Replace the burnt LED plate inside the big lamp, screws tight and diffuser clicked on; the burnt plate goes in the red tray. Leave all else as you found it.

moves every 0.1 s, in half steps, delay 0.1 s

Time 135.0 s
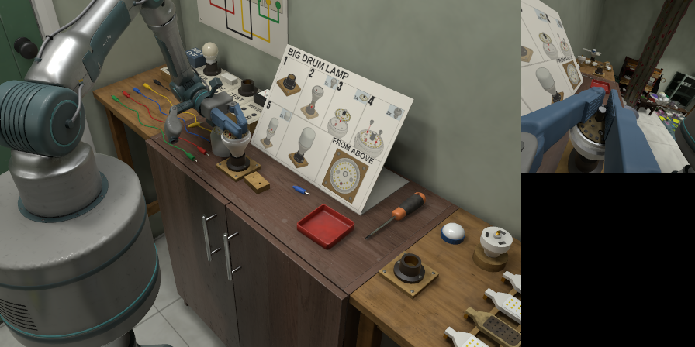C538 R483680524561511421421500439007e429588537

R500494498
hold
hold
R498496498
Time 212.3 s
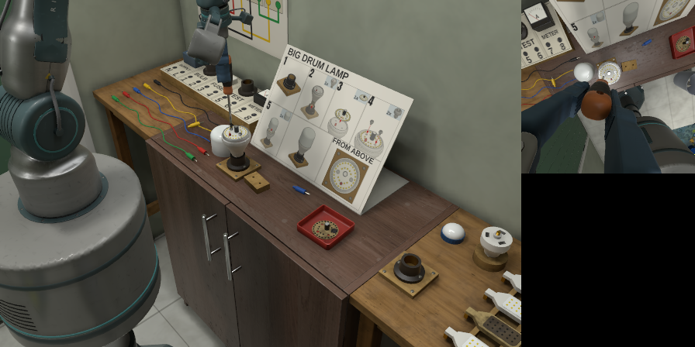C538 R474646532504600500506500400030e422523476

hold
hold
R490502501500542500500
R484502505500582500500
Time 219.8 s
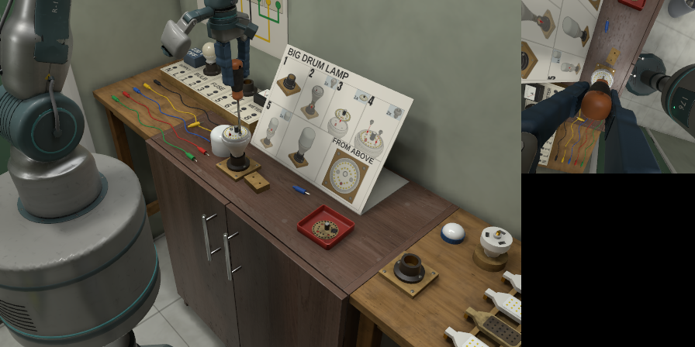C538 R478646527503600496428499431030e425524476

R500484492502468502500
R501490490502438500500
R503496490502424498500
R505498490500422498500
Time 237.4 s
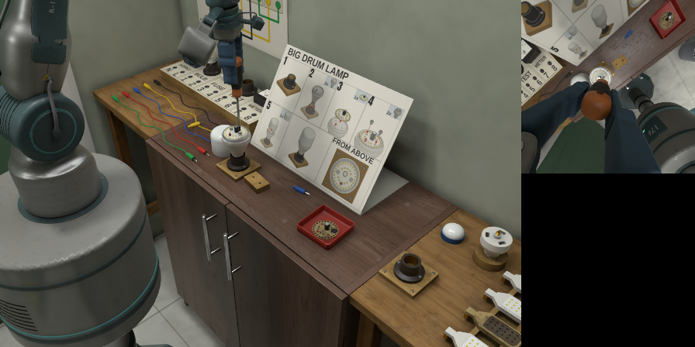C538 R479644525503600499479500402030e423522473

R502498494500454498500
R500496496
R498496498500498500500
hold
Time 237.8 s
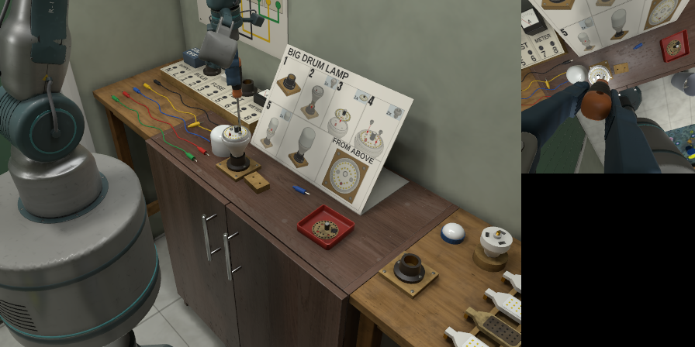C538 R480644524504600500506500400030e423522472

hold
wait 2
R498498500500498500500
hold
hold
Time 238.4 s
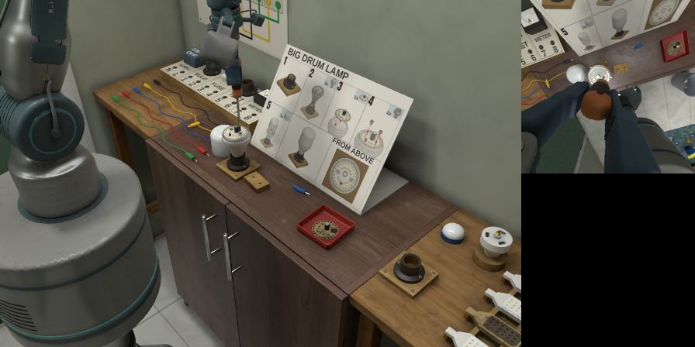C538 R480644524503600500507500400030e424522472

hold
R498498496
R498500494
hold
hold
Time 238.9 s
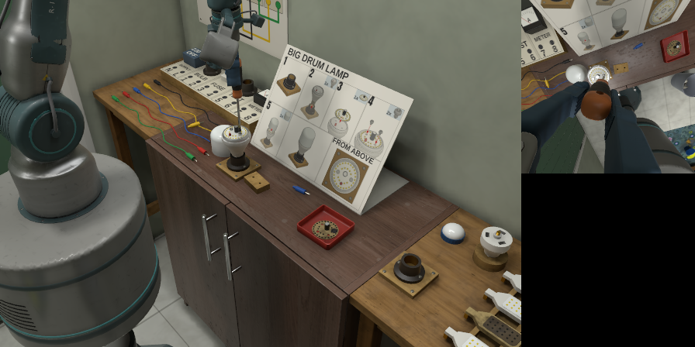C538 R480645524503600500507500400030e424522472

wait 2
R498502498
R498504498
R498506498
R496504500
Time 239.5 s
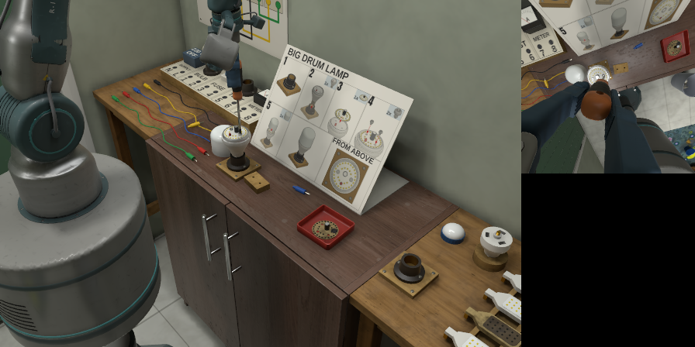C538 R480646524503600500507500400030e424523472

R498496498
R498494498
hold
hold
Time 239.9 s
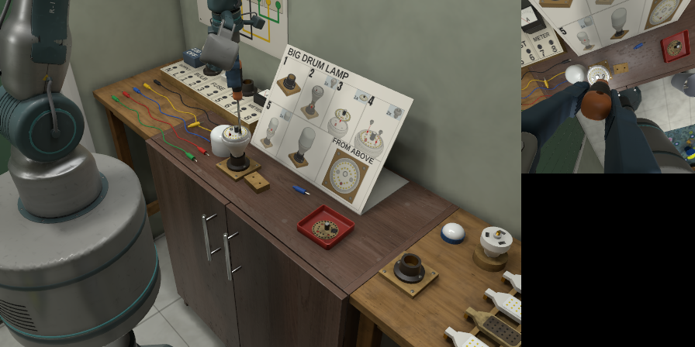C538 R480646524503600500507500400030e424523472

hold
hold
R492500504500550500500
R486502509500598500500
R485502513498620500500
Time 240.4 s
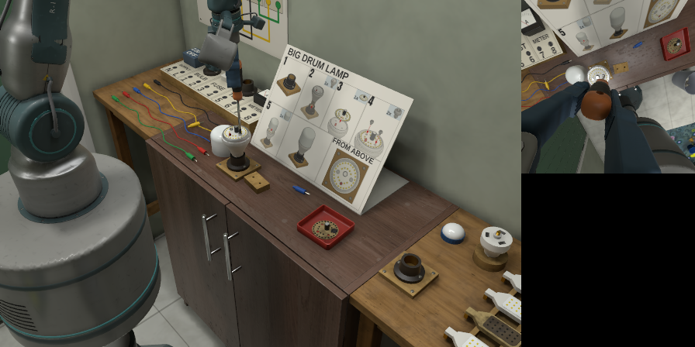C538 R480646524503600500495500400030e424523473

R489500513498612500500
R494500508500570500500
R498500500500526500500
R498500498
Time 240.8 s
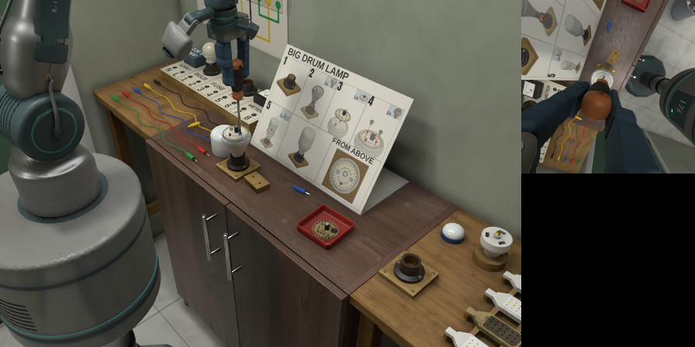C538 R478646527503600497429499430030e424523475

hold
R498500500500508500500
R496502506500548500500
R495502514500592500500
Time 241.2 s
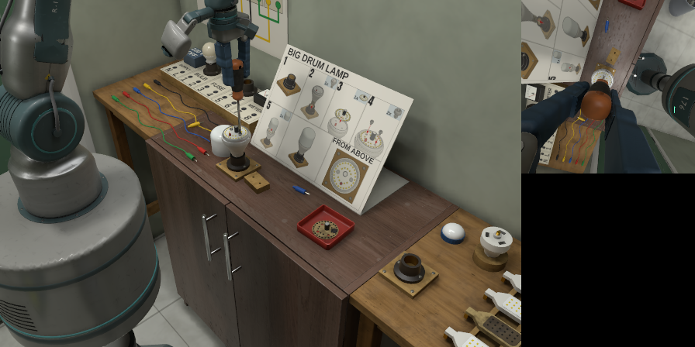C538 R478646527502600497426500433030e425524475

R499504518500614500500
R503504518502618502500
R509502514502618500500
R511502513502620500500
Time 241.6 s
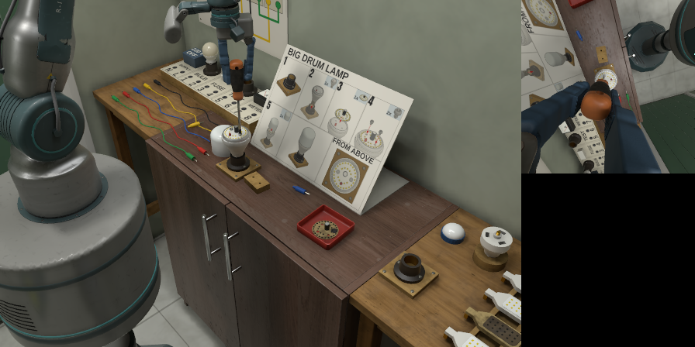C538 R478646531499600494401500512030e427526479

R516502509504620500500
R516502505504620498500
R518502501502618498500
R518502497502618496500
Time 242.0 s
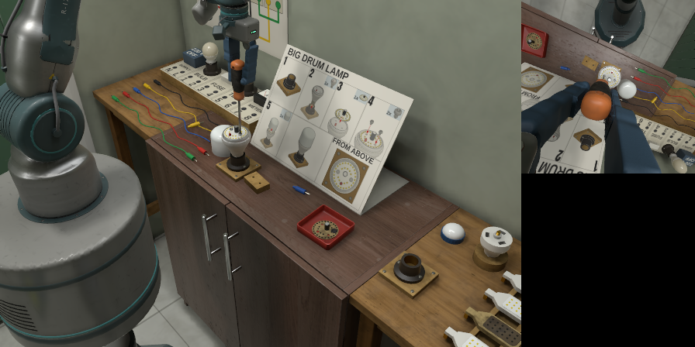C538 R481646532495600496436500577030e430527480

R516502493502620496500
R517502489502620496500
R513502485500620496500
R511502483498620496500
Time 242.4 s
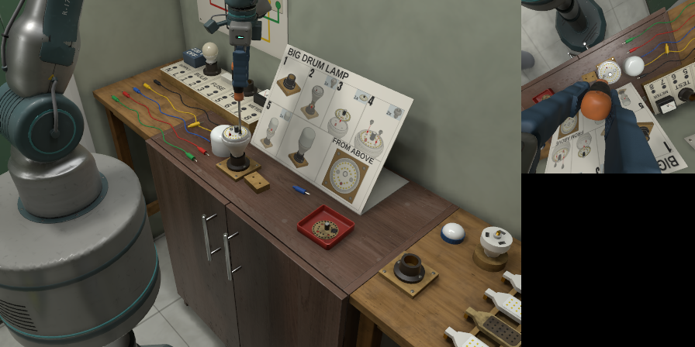C538 R485646531494600500518501598030e432527479

R505502480498620496500
R501500480498618496500
R497500478496618496500
R495500480496610496500
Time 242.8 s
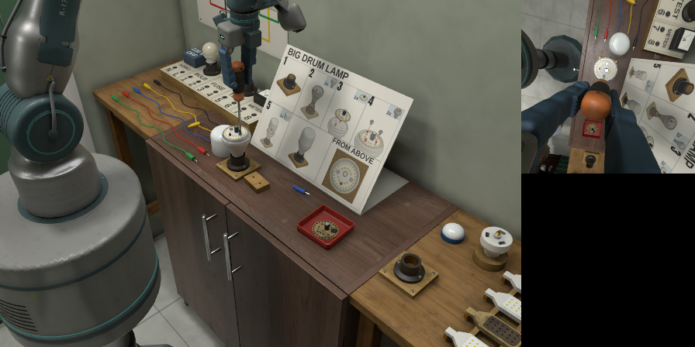C538 R486647528496600504587502550030e431526476

R497492490
R500484500498498498500
R502484508498438498500
R501490514500400498500
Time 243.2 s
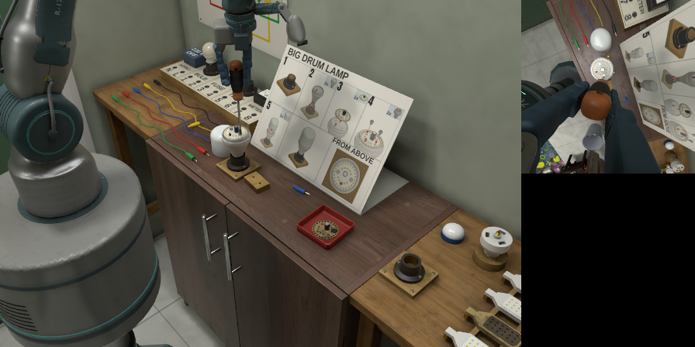C538 R486645526499600504600501508030e429525474

R499496516502382500500
R495496518502380500500
R491498516504380500500
R487496513502378500500
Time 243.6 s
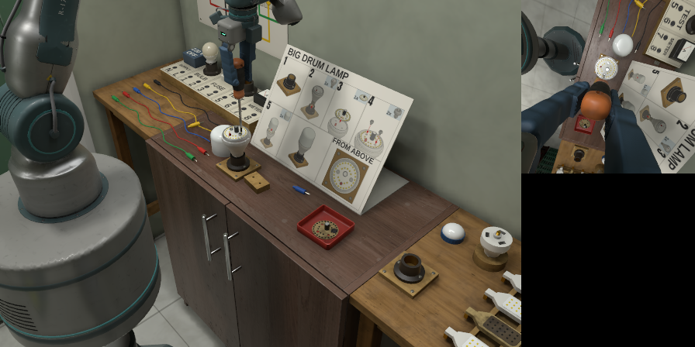C538 R486645529497600502564501577030e430526476

R483496511502378502500
R482496509502378502500
R480498505502380502500
R480498501502380500500
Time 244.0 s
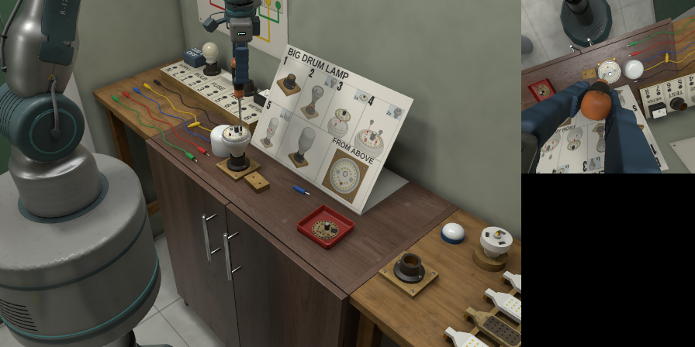C538 R483645532495600499481500598030e430526478

R480496497502378500500
R480496493500378500500
R483498489500378502500
R485498487500380502500
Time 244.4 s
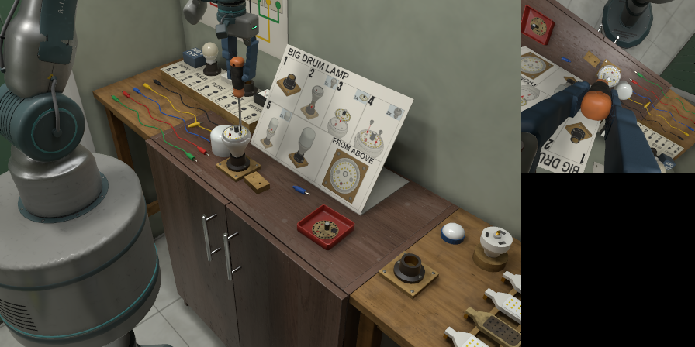C538 R480644532498600497412499547030e427525478

R489496483500380500500
R493496482500378500500
R497498480500378500500
R501498480500378500500
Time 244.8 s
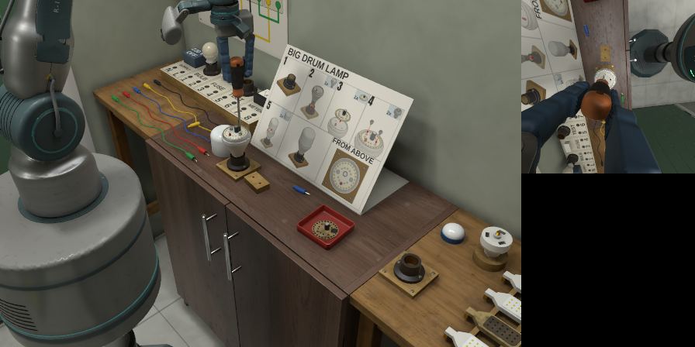C538 R478644529501600496408499461030e425524476

R505496482500378500500
R507496484500382500500
R507498486500406500500
R504498492500434498500
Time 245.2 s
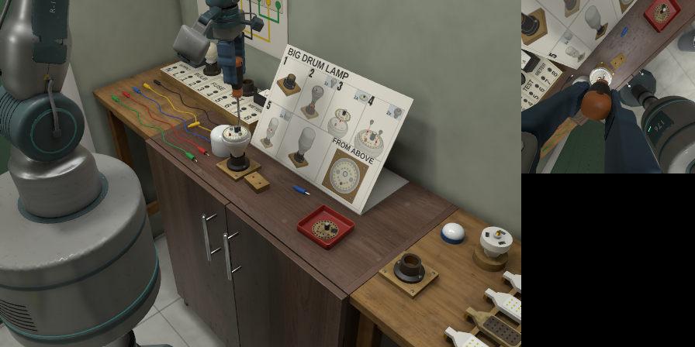C538 R479645525503600498471499404030e424523473

R502498496500462498500
R500498498500478498500
R498498498502490500500
R498496498
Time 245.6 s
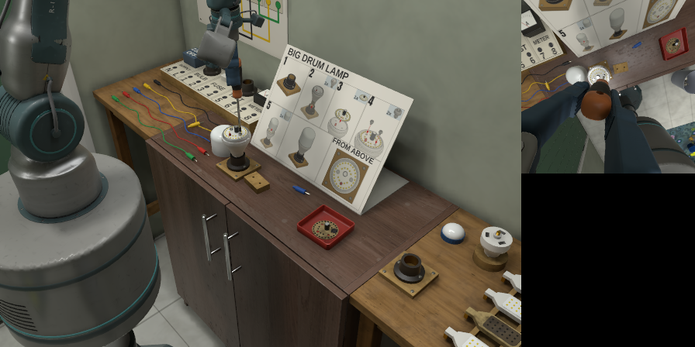C538 R480645524504600499505499400030e424522472

hold
R498496498500500500500
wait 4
R496500500
R496504500
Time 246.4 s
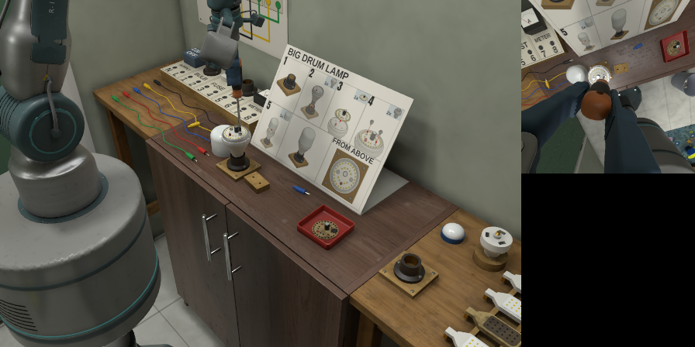C538 R480645524503600500507500400030e424522472

R498508498
R498510498
R498506498
hold
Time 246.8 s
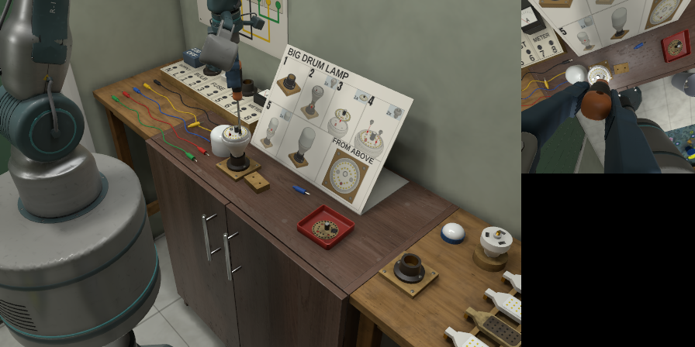C538 R480646524503600500507500400030e424523473

hold
R490502503498548500500
R482502507498596500500
R481502511498618500500
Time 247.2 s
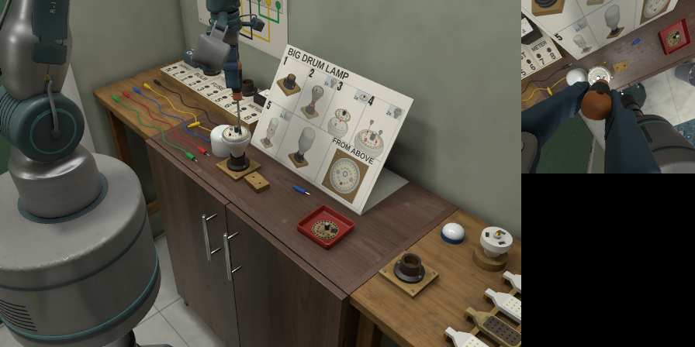C538 R479646525504600499484500401030e424523473

R485502513500620502500
R491502516502620504500
R495502518502620504500
R501502518502620502500
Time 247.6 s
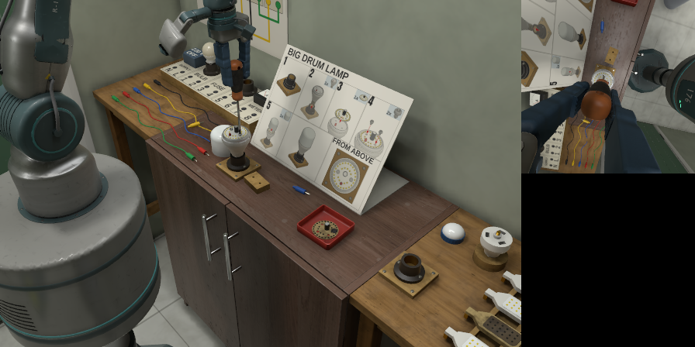C538 R477647528502600496409500458030e425524477

R503502518502620502500
R507502516502620500500
R511502513502620500500
R516502509504622500500
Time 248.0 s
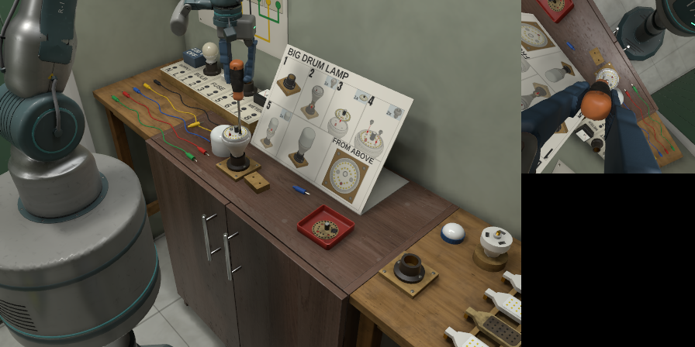C538 R479647531498600494405500532030e427526479

R516502505504622498500
R516502501502620498500
R518502499502620496500
R516502493502620496500
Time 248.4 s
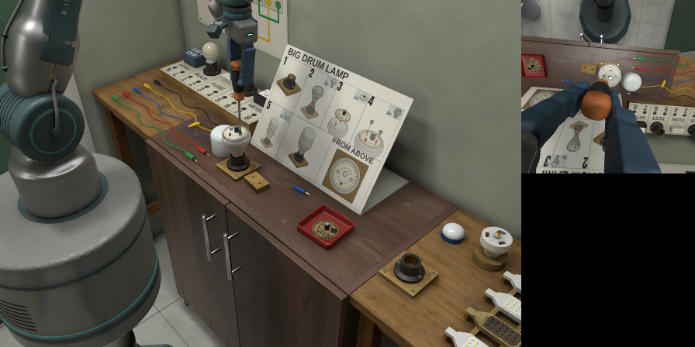C538 R483647532494600497463500593030e431527480

R517502489500622496500
R513502487500622496500
R511502483498620496500
R505500480498620496500
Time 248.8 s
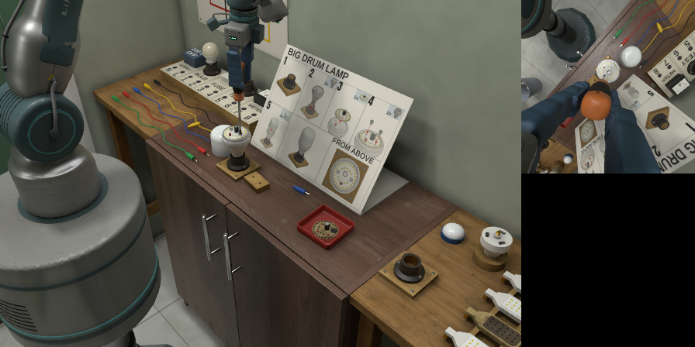C538 R486647530494600502548501588030e432527478

R501500480498620496500
R497500480496620496500
R495500482496612496500
R497492490
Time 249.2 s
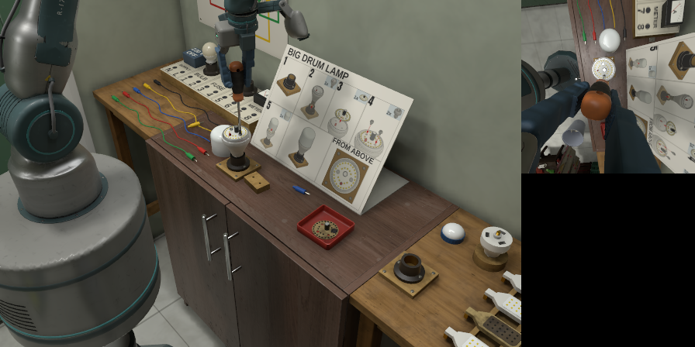C538 R486647526497600505598501520030e430525475

R498486498498500498500
R502484508498438498500
R501490514500398498500
R499494518502382500500
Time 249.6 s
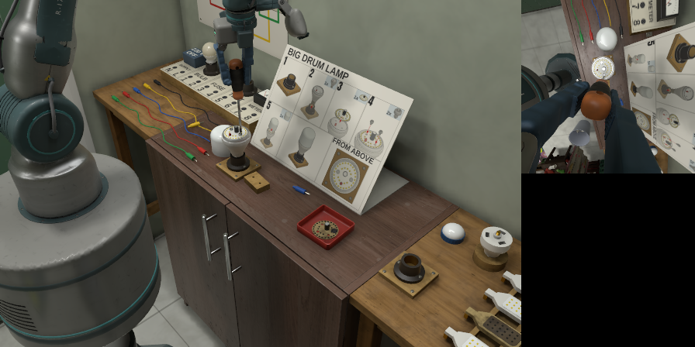C538 R486645527498600503595501532030e429525474

R495498518502380500500
R491498516502380500500
R487498513502380500500
R483496511502380502500
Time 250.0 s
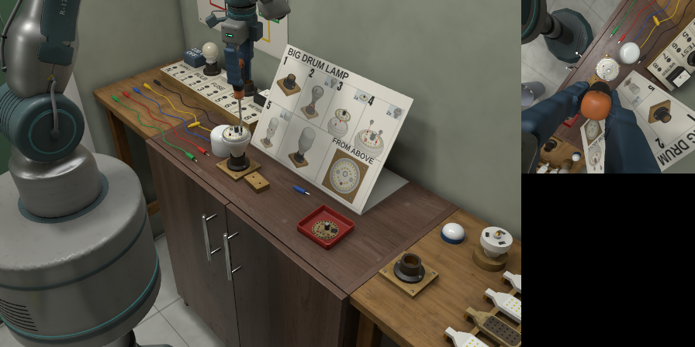C538 R485645530496600501536500593030e430526477

R482496509502378502500
R480498505502378502500
R480498501502378502500
R480498497502378502500
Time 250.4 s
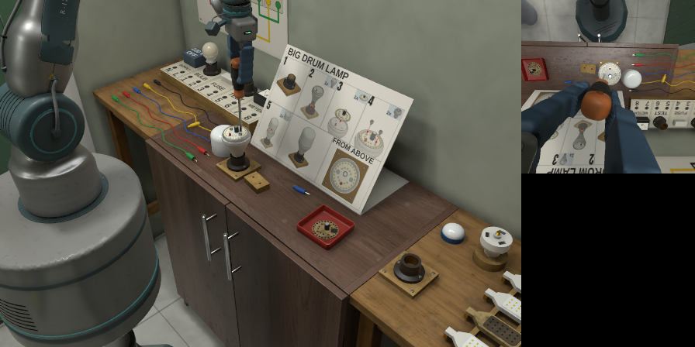C538 R482645532496600498450499587030e430526479

R480496493502378500500
R483496489500380500500
R485498487500380500500
R489498483500378500500
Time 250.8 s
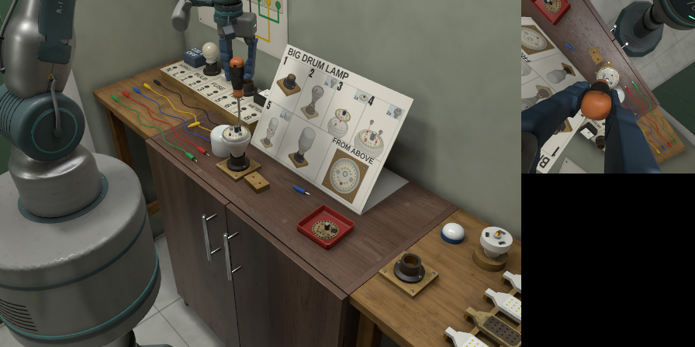C538 R478645531499600496400499505030e426525477

R493498482500378500500
R497496482500378500500
R501498480500378500500
R505498482500378500500
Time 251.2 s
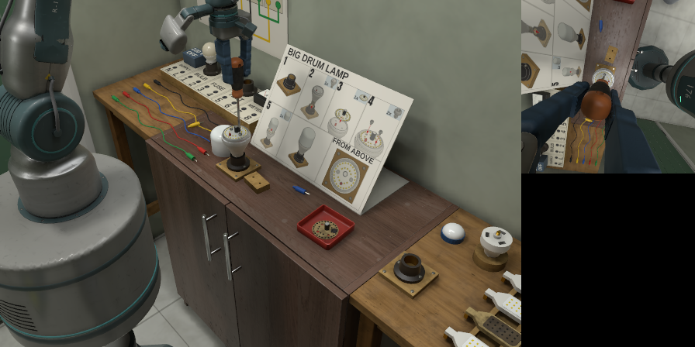C538 R478645527502600497433499425030e424523475

R507498482500384500500
R507498486500406500500
R506498492500434498500
R502498496500460498500
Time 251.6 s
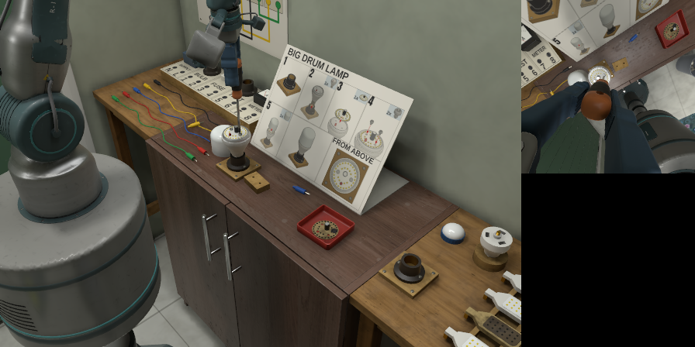C538 R479645525503600499492500400030e424523473

R500498498500478498500
R498504498500490500500
R498510498
R498508498
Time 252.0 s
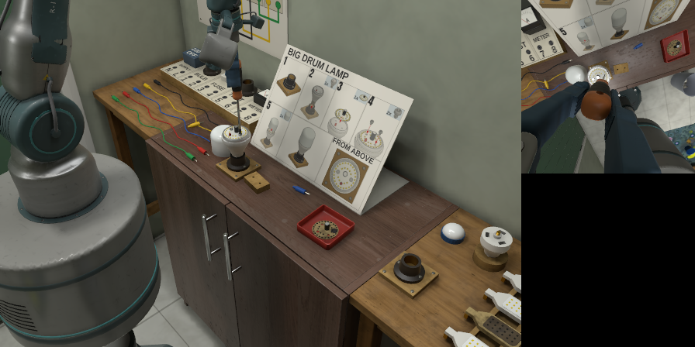C538 R480646524503600500507499400030e424523473

hold
R496502498500500500500
hold
hold
R490502501500548500500
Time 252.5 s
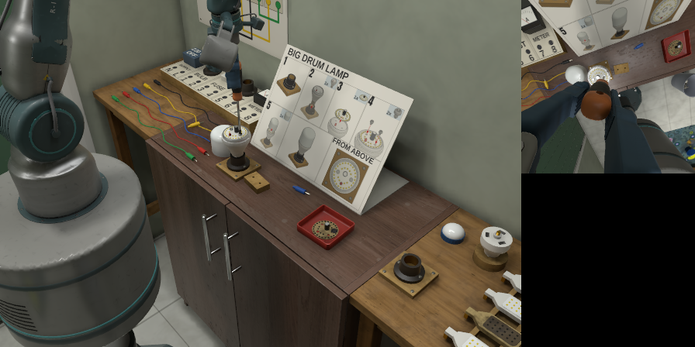C538 R480647524504600500507500400030e425523473

R482502505500598500500
R481502511498620500500
R485502515498620502500
R491500518500620504500
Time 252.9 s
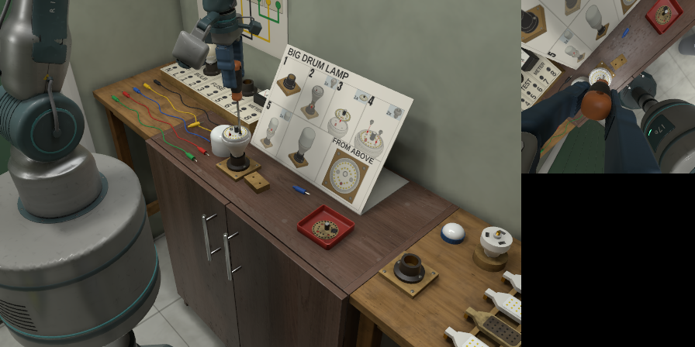C538 R478647526505600498454500411030e424523474

R495502518502620504500
R501502518502622502500
R503502516502622502500
R507502514504620500500
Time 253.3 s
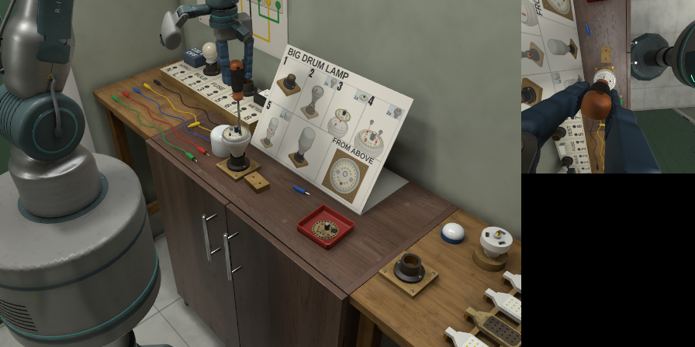C538 R478647529501600494402500479030e426525478

R511502513504620500500
R514502509502620498500
R516502507502620498500
R518502501502620498500
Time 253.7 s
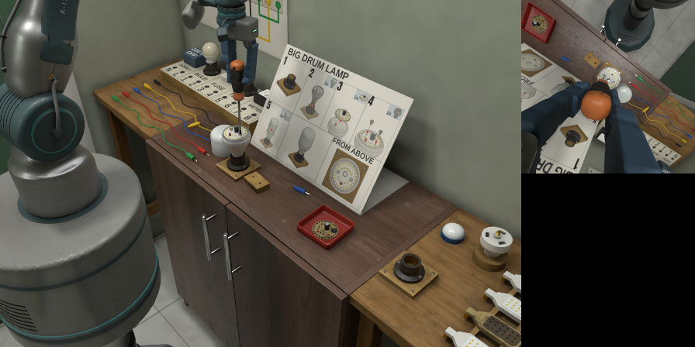C538 R480647532497600495421500561030e429527480

R518502497502622496500
R516502493502622496500
R515502489500622496500
R513502485500620496500
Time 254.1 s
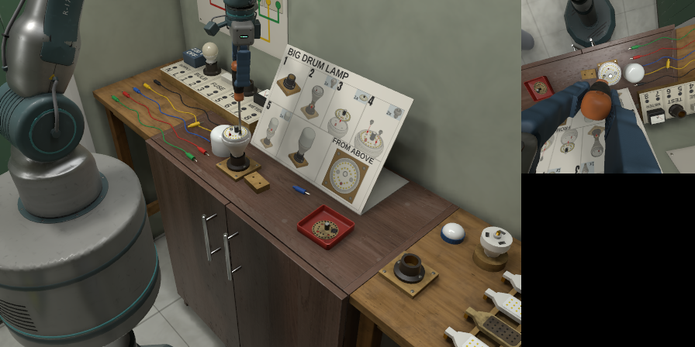C538 R484647531494600499507501600030e432527479

R509502482498620496500
R505502480498620494500
R501500480496620496500
R497500480496620496500
